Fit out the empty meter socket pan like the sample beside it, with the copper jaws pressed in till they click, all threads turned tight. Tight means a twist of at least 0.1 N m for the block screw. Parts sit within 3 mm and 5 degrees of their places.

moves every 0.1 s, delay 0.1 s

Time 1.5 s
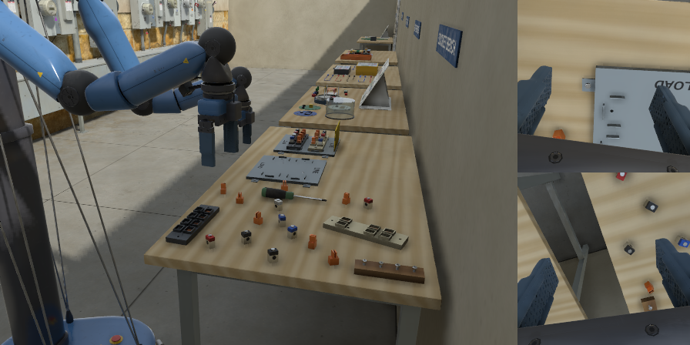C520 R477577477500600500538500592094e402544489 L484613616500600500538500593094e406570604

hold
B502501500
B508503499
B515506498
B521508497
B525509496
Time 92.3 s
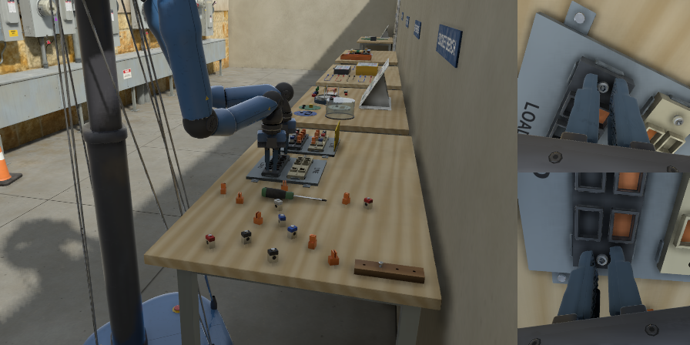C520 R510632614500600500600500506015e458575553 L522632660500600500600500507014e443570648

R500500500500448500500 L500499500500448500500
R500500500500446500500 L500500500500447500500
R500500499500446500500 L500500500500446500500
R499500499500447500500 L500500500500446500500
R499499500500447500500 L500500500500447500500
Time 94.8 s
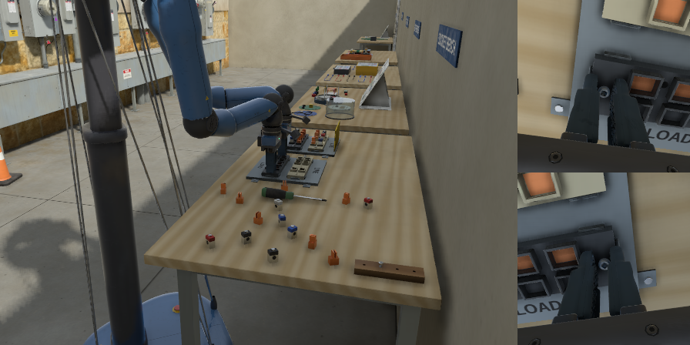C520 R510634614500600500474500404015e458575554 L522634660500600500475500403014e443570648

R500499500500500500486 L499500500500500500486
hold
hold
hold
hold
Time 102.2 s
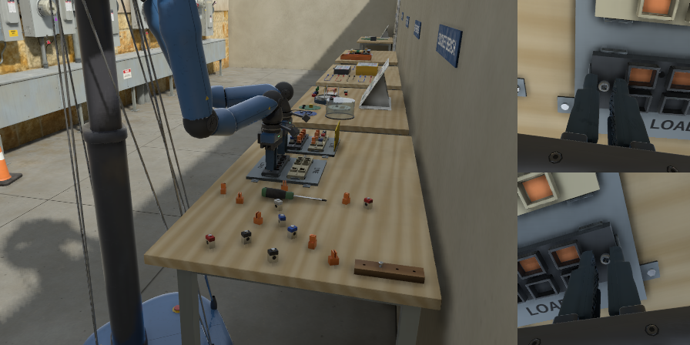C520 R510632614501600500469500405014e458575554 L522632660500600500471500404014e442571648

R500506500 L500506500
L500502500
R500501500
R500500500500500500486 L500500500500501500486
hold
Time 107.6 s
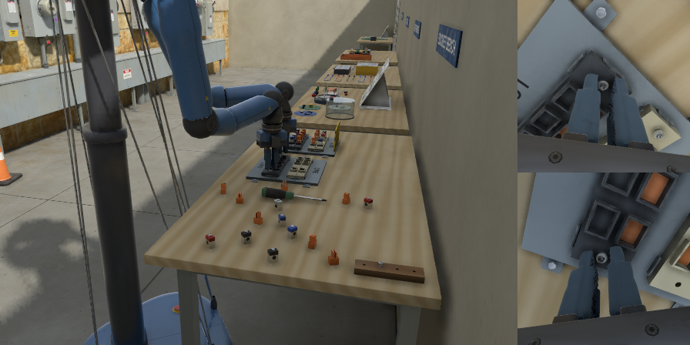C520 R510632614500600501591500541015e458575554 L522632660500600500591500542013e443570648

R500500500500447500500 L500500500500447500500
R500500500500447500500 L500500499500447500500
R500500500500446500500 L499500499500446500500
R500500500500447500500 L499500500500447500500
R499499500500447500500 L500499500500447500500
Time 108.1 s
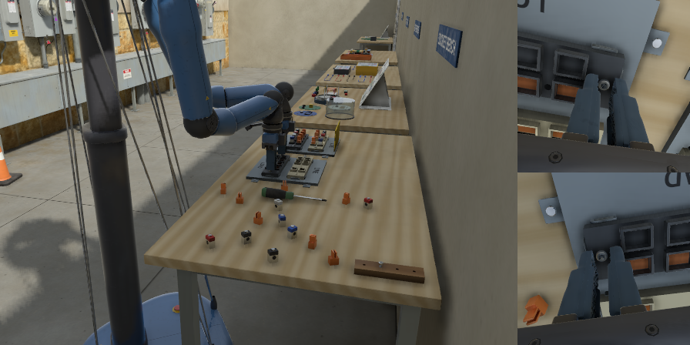C520 R510632614499600500513500599015e458575554 L522632660500600500512500599013e442570648

R499499500500447500500 L500499500500447500500
R500500500500447500500 L500500500500447500500
R500500500500447500500 L500500500500447500500
R500500500500447500500 L500500500499447500500
R500500500500447500500 L500500500499446500500
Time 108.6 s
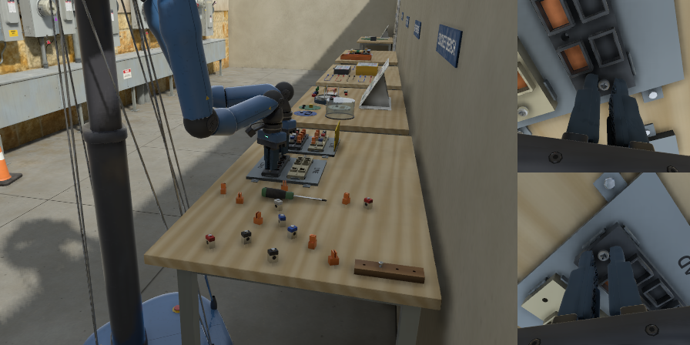C520 R510632614499600500430500572015e458575554 L522632660500600500429500571013e443570648

R500499500500446500500 L500500500500446500500
R500499500500446500500 L500499500500447500500
R500500500500447500500 L500499500500447500500
R500500500500447500500 L500500500500447500500
R500500500501447500500 L500500500500447500500
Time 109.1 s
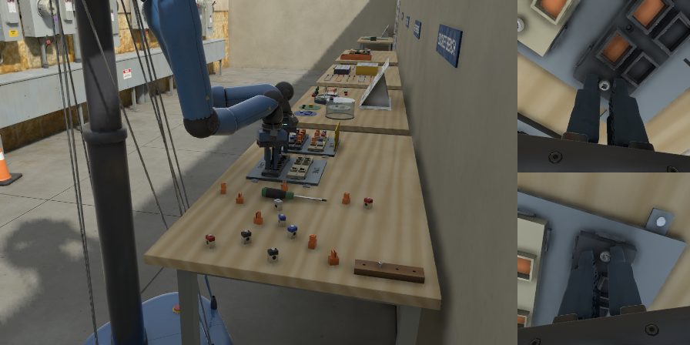C520 R510632614500600499405499469015e458575554 L522632660500600499405500468013e443570648

R500500500501447500500 L499500500500447500500
R500500499500447500500 L499500500500447500500
R500500499500450499500 L500501500500450500500
R500505500500469500500 L500505500500469500500
R499510500 L500509500500489500500
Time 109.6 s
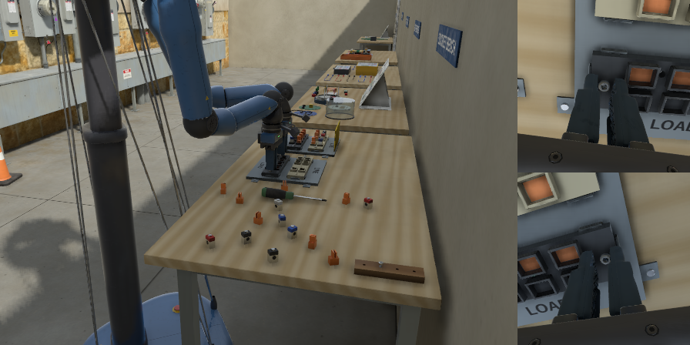C520 R510632614500600500470500405015e458575554 L522632660500600500471500404013e442571648

R500507500500499500500 L500507500
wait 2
R500500500500500500486 L500500500500501500486
hold
L500500500500500500500
hold
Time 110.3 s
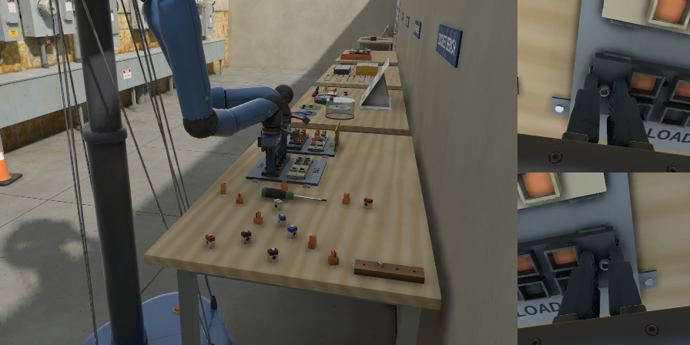C520 R510635614500600500473500404015e458575554 L522634660500600500474500403013e443570648

hold
hold
hold
hold
R500500501500522500500 L500501500500522500500
R500500501500545500500 L500501500500545500500
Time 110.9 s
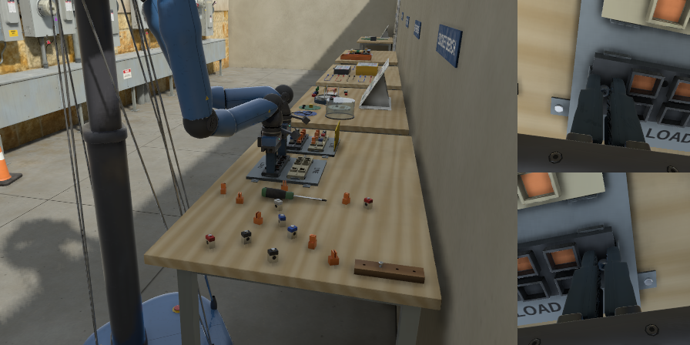C520 R510635614500600499469499405010e458575554 L522634660500600500470500405009e443570648

R500500502500553500500 L500501500500553500500
R500500502500554499500 L500501500500553500500
R501500502500554500500 L500501500500554500500
R501500502500554500500 L500501500500554500500
R501500502500554500500 L500501500500554500500
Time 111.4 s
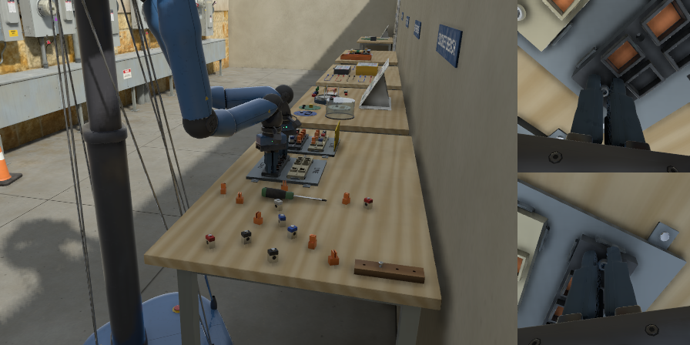C520 R509635614500600500404500473010e458575554 L522634660500600500404500472009e443570648

R501500502500554500500 L500501500500554500500
R502500503500555500500 L500501500500553500500
R502500503500555500500 L500501500500553500500
R502500502501554499500 L500501500500554500500
R502500502501554499500 L500501500500554500500
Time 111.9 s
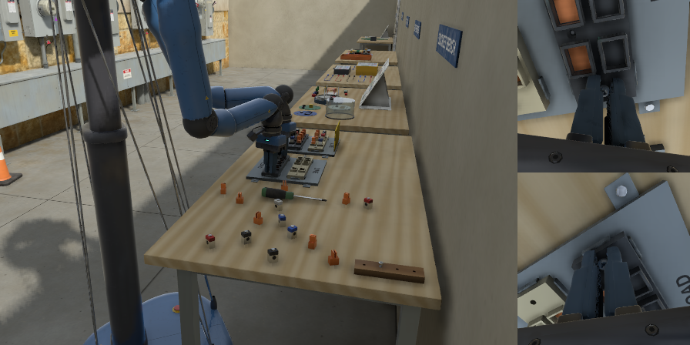C520 R509635614499600499427500568010e458575554 L522634660500600500426500567009e443570648

R503500502500554499500 L500501500500553500500
R503500502500554499500 L500501500500553501500
R503500502500554499500 L501501500500553501500
R503500501500554499500 L501501500500553500500
R503500501500554499500 L501501500500553500500
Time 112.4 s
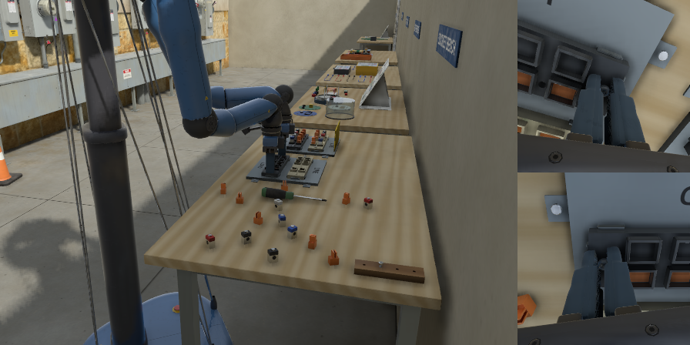C520 R509635614499600500518500598010e458575554 L522634660500600500517500599009e443570648

R503500501500554500500 L500501500500553500500
R503500501500554500500 L500501500500554500500
R503500500500555499500 L500501500500554500500
R503500500500558500500 L500501500500553500500
R502500500500552500500 L500501500500549500500
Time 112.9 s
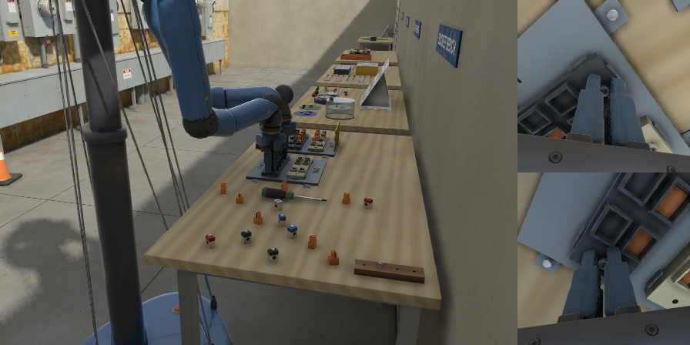C520 R509635614500600500592500538010e458575554 L522634660500600500593500537009e443570648

R502500500500537500500 L500501500500531500500
L500501500500511500500
hold
R502500500500501499500
hold
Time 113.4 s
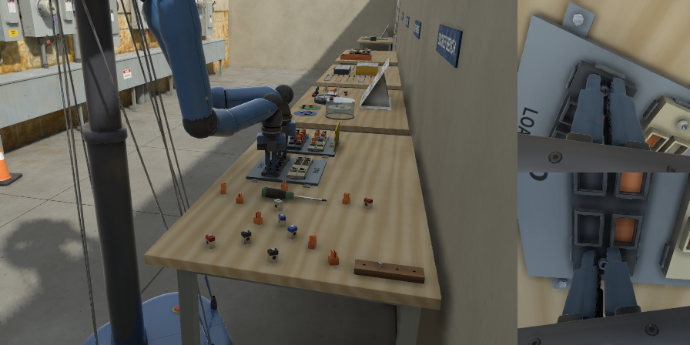C520 R509635614500600500600500499010e458575554 L522634660500600500600500500009e443570648

hold
R502500500500500499510 L500501500500500500510
R502500500500500499504 L500501500500500500504
hold
hold
hold
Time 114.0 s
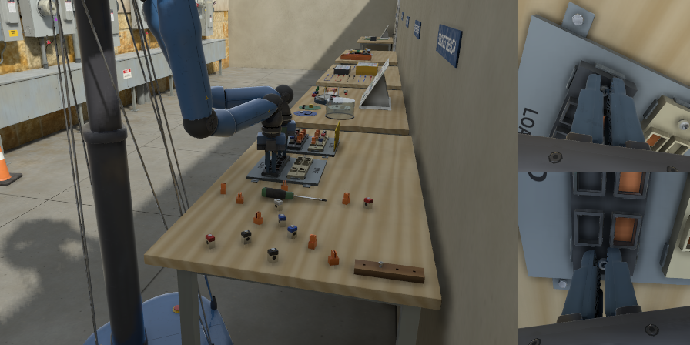C520 R509635614500600500600500498014e458575554 L522634660500600500600500500009e443570648

hold
L500500500
R500495500 L500495500
R500490500500496500500 L500490500500495500500
R500491500500477500500 L501492500500477500500
R500497500500458500500 L500497500500458500500
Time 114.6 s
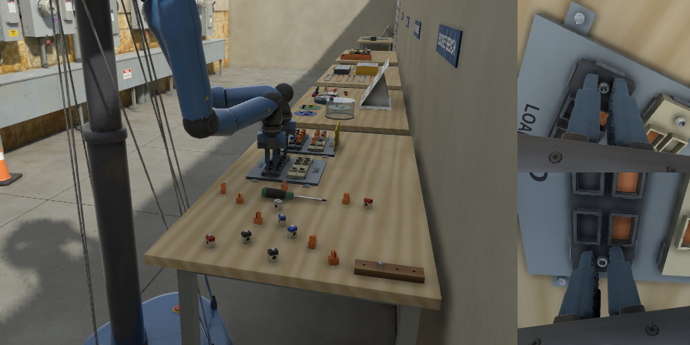C520 R510632614500600500600500501014e458575554 L522632660500600500600500503013e442571648

R500500500500449500500 L500499500500449500500
R500500500500447500500 L500500500500447500500
R500500500500447500500 L500500500500447500500
R499500499500447500500 L500500500500447500500
R499500499500447500500 L500500500500448500500
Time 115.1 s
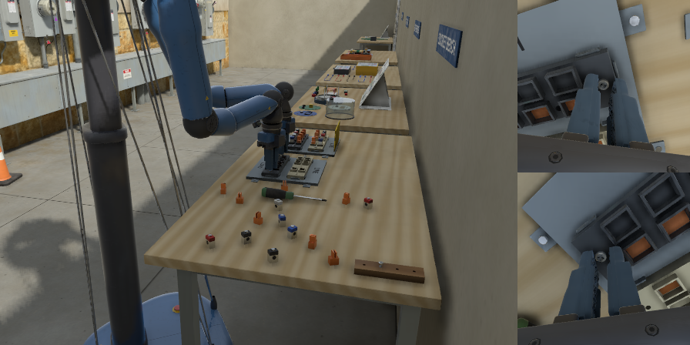C520 R510632615500600500560500580014e458575554 L522632660500600500559500581013e443570648

R500500500500447500500 L500500500500448500500
R500500500499447500500 L500499500500447500500
R500499500499447500500 L500499500500447500500
R500499500500447500500 L500500500500448500500
R500500500500447500500 L500500499500447500500
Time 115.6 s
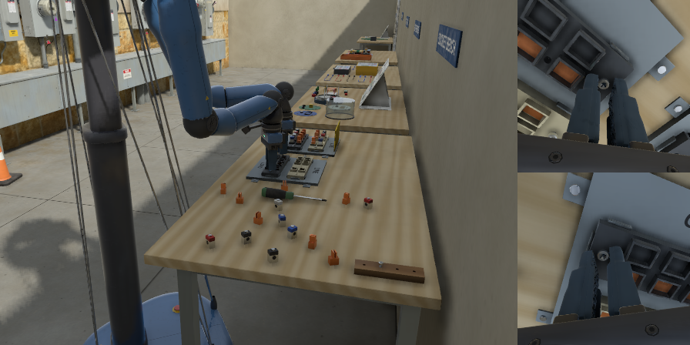C520 R510632614500600500465500594014e458575554 L522632660500600500464500593013e443570648

R500500500500447500500 L500500499500447500500
R500500500500447500500 L499499500500448500500
R500500500500447500500 L499499500500447500500
R500500500500447500500 L500500500500447500500
R500499500500447500500 L500500500500448500500
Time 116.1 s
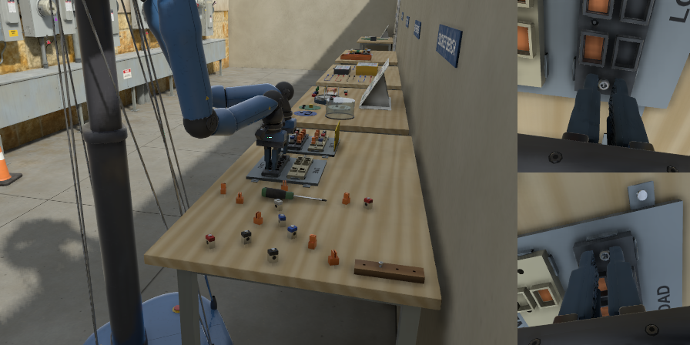C520 R510632614500600500402500520014e458575554 L522632660500600500402500520013e443570648

R500499500500447500500 L500500500500448499500
R500500500500447500500 L500500500500447499500
R499500500500447500500 L500500500500447500500
R499500500500447500500 L500500500500447500500
R500501500500451499500 L500501500500451500500
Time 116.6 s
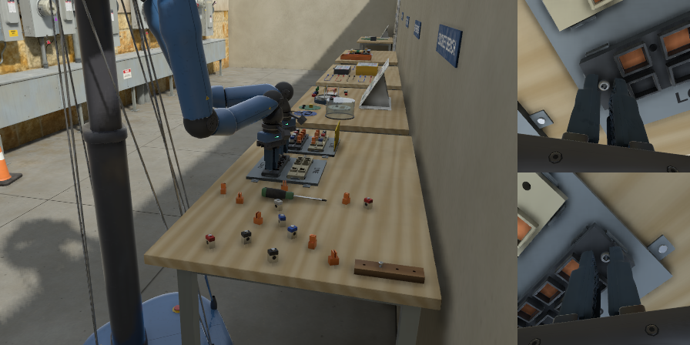C520 R510632614500600500431500428014e458575554 L522632660500600500430500428013e443570648

R500506500500469499500 L499506500500470500500
R500510499500489500500 L500510500500490500500
R500508499 L500508500
hold
hold
